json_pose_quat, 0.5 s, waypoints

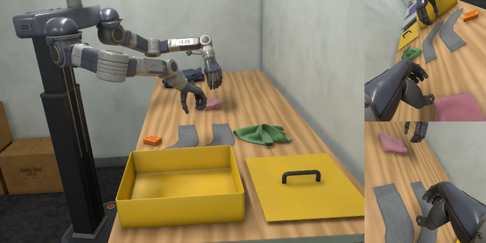R 498 -12 142, 3 3 -100, 65 75 4, 43, tips 15 18 124, 21 76 126, 4 76 125, -13 77 122, -28 79 109. L 537 329 142, 1 -4 -100, -36 93 -4, 44, tips 15 -18 124, 21 -76 126, 4 -76 125, -12 -77 122, -27 -79 109. Base. Camera 757 -1349 639, -21 90 -38, 98 19 -8
{"right": {"position": [0.498, -0.012, 0.142], "rotation": [0.008, 0.350, 0.937, 0.020], "gripper": 0.043, "thumb": [0.015, 0.018, 0.124], "index": [0.021, 0.076, 0.126], "middle": [0.004, 0.076, 0.125], "ring": [-0.013, 0.077, 0.122], "little": [-0.028, 0.079, 0.109]}, "left": {"position": [0.537, 0.329, 0.142], "rotation": [0.001, -0.182, 0.983, -0.022], "gripper": 0.044, "thumb": [0.015, -0.018, 0.124], "index": [0.021, -0.076, 0.126], "middle": [0.004, -0.076, 0.125], "ring": [-0.012, -0.077, 0.122], "little": [-0.027, -0.079, 0.109]}, "base": [0.000, 0.000, 0.000]}

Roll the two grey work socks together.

{"right": {"position": [0.497, -0.012, 0.143], "thumb": [0.015, 0.017, 0.124]}, "left": {"position": [0.536, 0.329, 0.142], "rotation": [0.002, -0.182, 0.983, -0.022], "ring": [-0.012, -0.076, 0.122], "little": [-0.027, -0.078, 0.109]}, "base": [-0.006, -0.092, -0.143]}
